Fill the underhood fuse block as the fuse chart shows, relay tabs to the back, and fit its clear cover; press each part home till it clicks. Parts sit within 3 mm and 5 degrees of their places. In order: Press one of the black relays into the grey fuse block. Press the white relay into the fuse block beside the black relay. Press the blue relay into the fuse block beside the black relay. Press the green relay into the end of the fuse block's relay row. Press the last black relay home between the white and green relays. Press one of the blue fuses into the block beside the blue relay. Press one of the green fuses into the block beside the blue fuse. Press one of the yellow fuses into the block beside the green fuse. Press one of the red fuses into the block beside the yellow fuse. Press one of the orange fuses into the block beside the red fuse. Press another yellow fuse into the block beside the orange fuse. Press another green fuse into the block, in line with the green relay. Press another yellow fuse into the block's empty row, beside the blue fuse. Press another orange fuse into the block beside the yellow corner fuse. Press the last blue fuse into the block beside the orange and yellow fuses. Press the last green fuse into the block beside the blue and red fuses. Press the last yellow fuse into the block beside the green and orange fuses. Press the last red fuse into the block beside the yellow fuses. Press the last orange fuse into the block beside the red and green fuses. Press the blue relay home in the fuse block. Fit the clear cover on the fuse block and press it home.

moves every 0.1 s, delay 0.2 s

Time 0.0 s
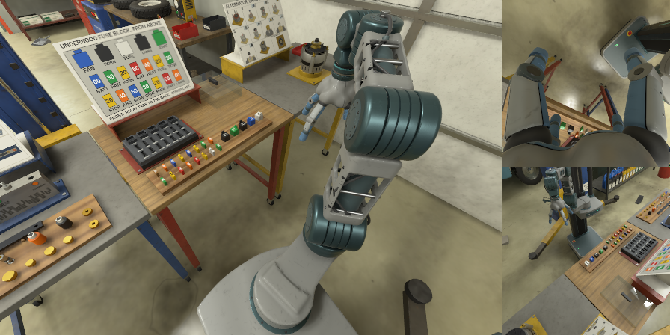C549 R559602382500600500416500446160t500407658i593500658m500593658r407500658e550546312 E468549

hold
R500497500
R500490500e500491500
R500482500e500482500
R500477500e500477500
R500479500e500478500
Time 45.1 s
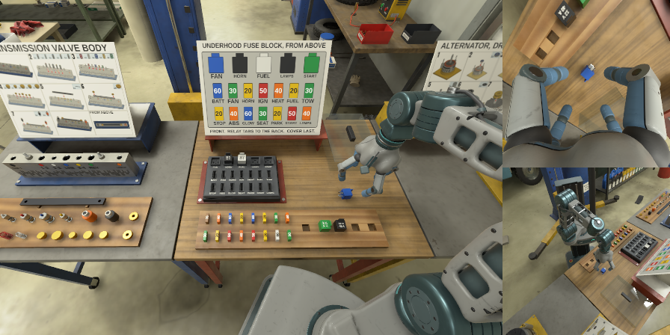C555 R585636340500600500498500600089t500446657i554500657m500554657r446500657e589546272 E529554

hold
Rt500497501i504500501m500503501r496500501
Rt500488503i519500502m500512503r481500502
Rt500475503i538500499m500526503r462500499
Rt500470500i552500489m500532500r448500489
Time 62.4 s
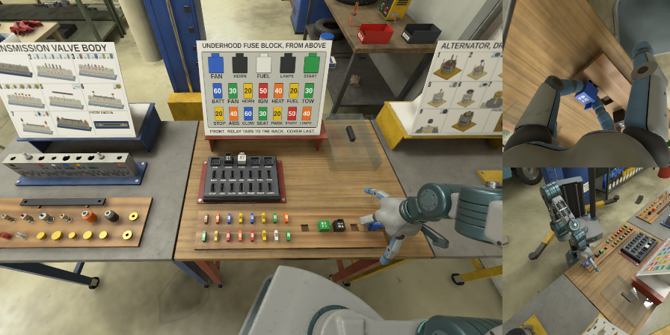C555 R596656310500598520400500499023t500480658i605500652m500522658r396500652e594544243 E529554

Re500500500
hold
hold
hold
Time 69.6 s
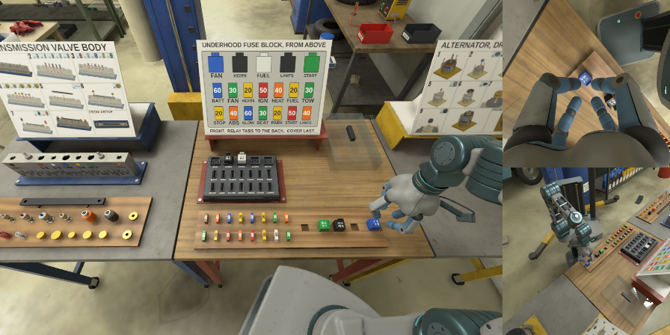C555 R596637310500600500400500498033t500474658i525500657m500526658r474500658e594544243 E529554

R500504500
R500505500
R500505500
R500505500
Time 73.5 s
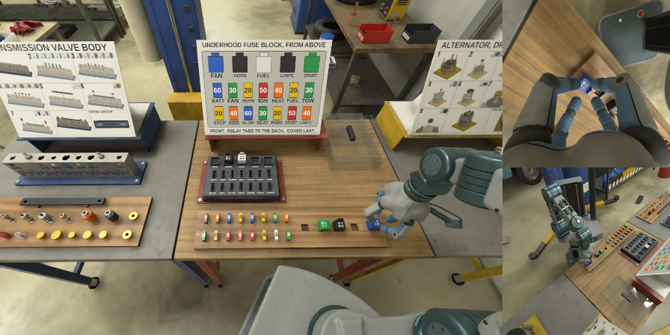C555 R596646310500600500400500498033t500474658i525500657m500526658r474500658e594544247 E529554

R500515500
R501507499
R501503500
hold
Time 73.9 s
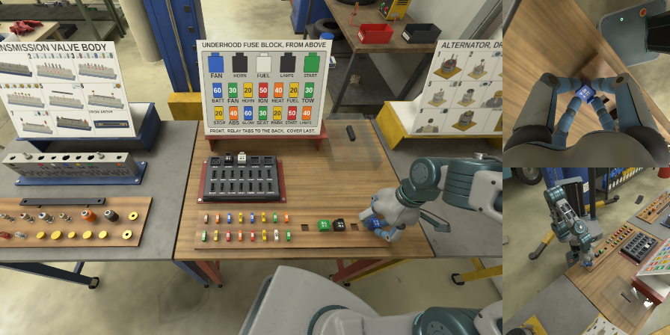C555 R596654310500600500400500498033t500474658i526500657m500526658r474500658e594545253 E529554

Rt500506500i495500500m500495500r505500500
hold
Rt500506500i495500500m500495500r505500500
Rt500503498i497500498m500496498r504500498
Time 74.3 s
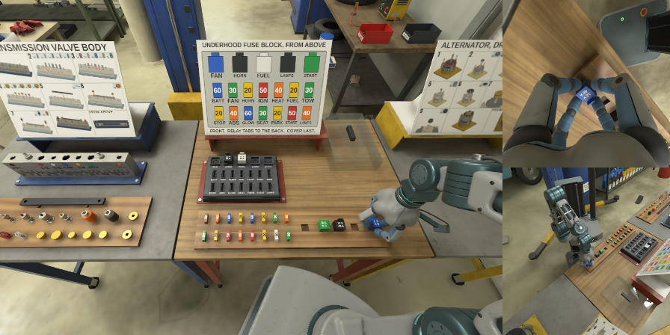C555 R596654310500600500400500498028t500477658i523500657m500524658r476500658e594545253 E529554

Rt500508495i489500494m500488494r512500494
Rt500513493i481500490m500480489r520500489
R500498500t500514493i480500490m500479489r521500489
R500492500i480500490m500479489r521500489
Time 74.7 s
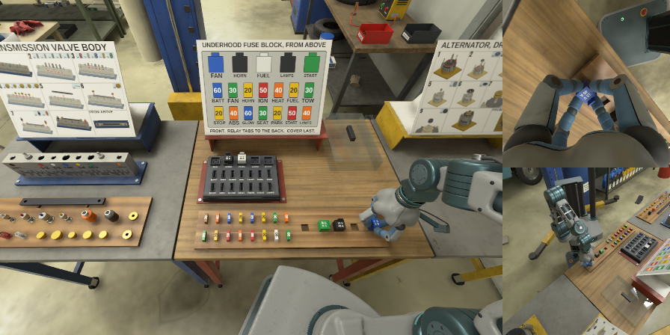C555 R596654310500600500400500498023t500480657i521500656m500522657r479500657e594545253 E529554

R499484500
R498473501
R497465502500501500500
R493463503499504500500
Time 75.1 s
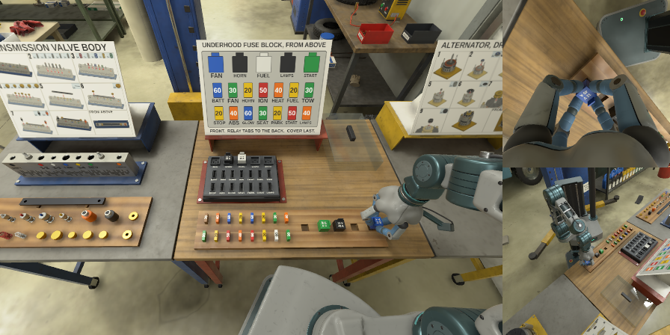C555 R596650310500600500400500498022t500480657i520500656m500521657r479500657e594545251 E529554

R488465506499508500500
R482470509499512500500
R477474511500516500500
R471479513500518500500
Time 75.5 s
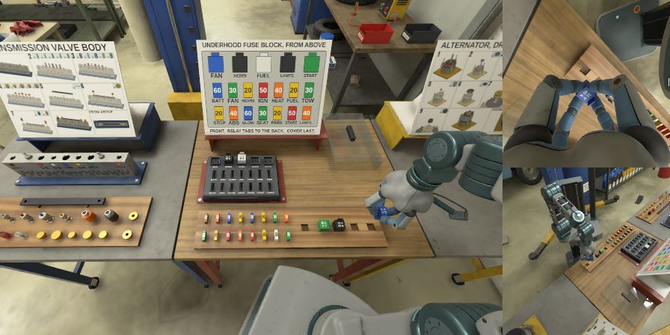C555 R592635312500600500400500506022t500480657i520500656m500521657r479500657e593544245 E529554

R467483515500518500500
R461487518499517500500
R457490520499517501500
R453494522500518501500
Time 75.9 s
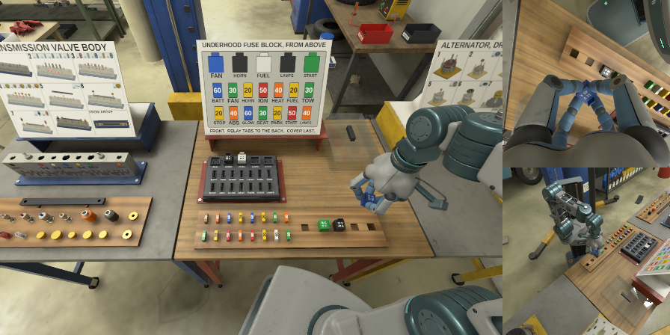C555 R580626318500600500405500531022t500480657i520500656m500521657r479500657e592544247 E529554

R451497522500518500500
R450498522500518500500
R450499523500518500500
R450500523501517501500
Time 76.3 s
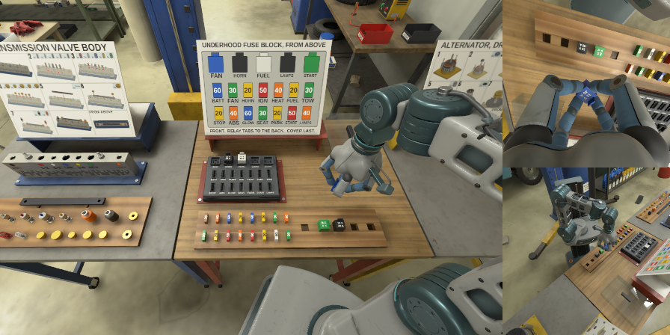C555 R559624327501600500416501554022t500480657i520500656m500521657r479500657e588544260 E529554

R450501523501517501500
R450500523500518501500
R450500523500518500500
R451500522501518500500e469511531
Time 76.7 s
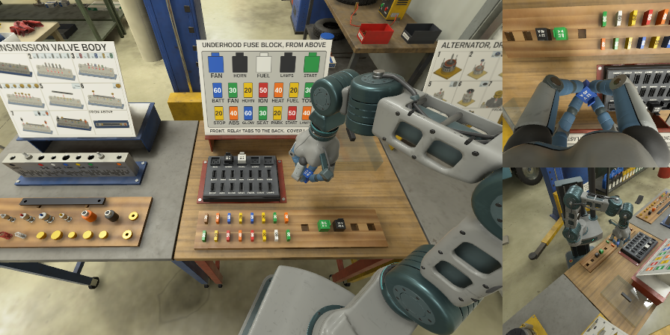C555 R538624336500600500433501574022t500480657i520500656m500521657r479500657e578545275 E529554

R450500522501518501500
R451500522501518501500
R450501523501517500500
R450502523500517500500
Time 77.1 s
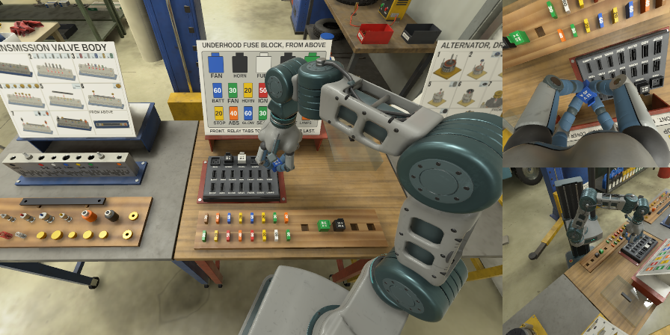C555 R517624346500600499455501589022t500480657i520500656m500521657r479500657e564550289 E529554

R451503522501518501500
R451505522501518501500
R451507522501517500500
R454510521501514500500
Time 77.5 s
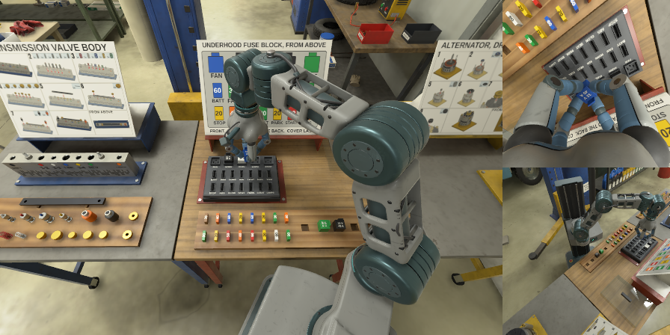C555 R496625355500600499479501598022t500480657i520500656m500521657r479500657e547556301 E529554

R458513519501510501500
R464516516501505501500
R470519514
R478523510
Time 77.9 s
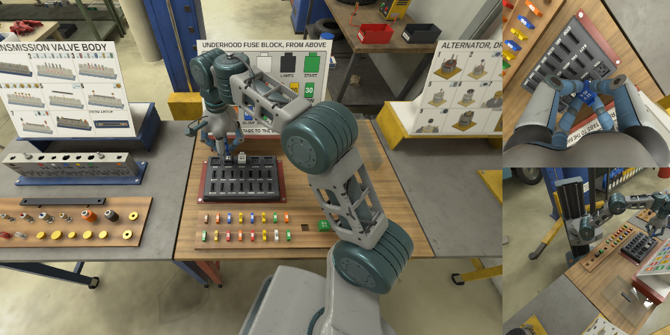C555 R477629363500600499498501600022t500480657i520500656m500521657r479500657e530564312 E529554

R486524507e488516507
R494518503
R498510501
hold
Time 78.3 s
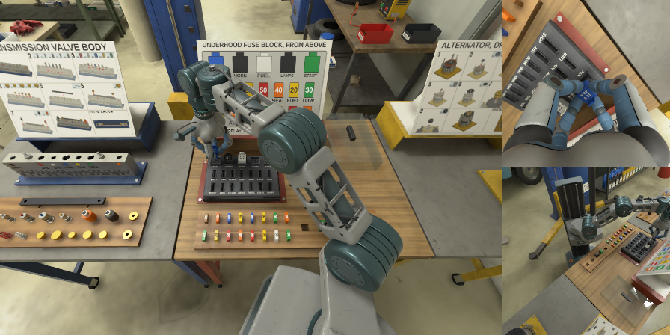C555 R469638367500600499498501600022t500480657i520500656m500521657r479500657e520571316 E529554

hold
R501500500
hold
hold
